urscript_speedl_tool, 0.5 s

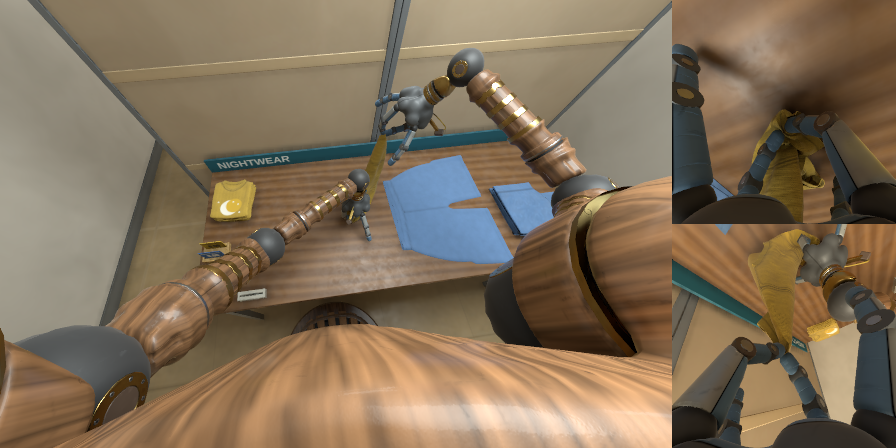R 172 563 647, -54 83 15, -83 -49 -28, 0, tips 0 -11 176, 115 0 177, 0 5 173, -116 0 177. L 87 953 521, 2 100 1, -89 2 -46, 7, tips 0 14 176, 138 0 164, 0 -12 175, -137 0 164. Base. Camera 970, 0 89 45, 100 0 0

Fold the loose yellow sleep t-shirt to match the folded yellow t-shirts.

speedl(in_tool([0.000, 0.000, 0.000, 0.00, 0.00, 0.00]), a=5) # right
rq_move(255) # right
set_thumb([0.000, 0.000, 0.000]) # right
set_index([0.000, 0.000, 0.000]) # right
set_middle([0.000, 0.000, 0.000]) # right
set_ring([0.000, 0.000, 0.000]) # right
speedl(in_tool([0.000, -0.009, 0.000, 0.00, 0.00, 0.00]), a=5) # left
rq_move(255) # left
set_thumb([0.000, -0.034, -0.017]) # left
set_index([-0.009, 0.000, 0.007]) # left
set_middle([0.000, 0.045, -0.027]) # left
set_ring([0.002, 0.000, 0.003]) # left
set_base([0.000, 0.000, 0.000])
